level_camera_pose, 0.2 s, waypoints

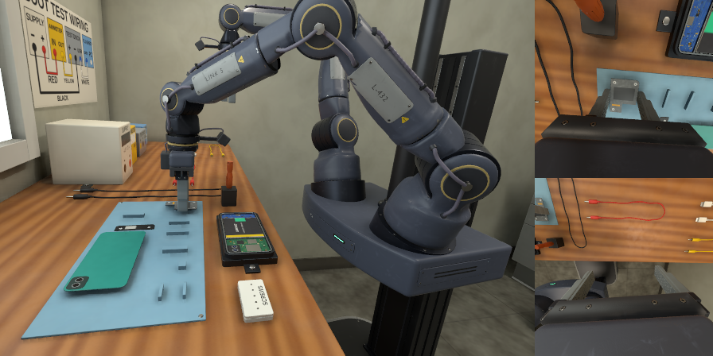R -123 15 943, 0 100 0, -32 0 95, 110. L -173 243 620, 0 100 0, 22 0 -98, 48. Camera 1085, 2 27 96, 100 -7 0
R469504486500600500468500595110 L457561405500600500522500402048

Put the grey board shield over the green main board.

L457560405500600500522500402044
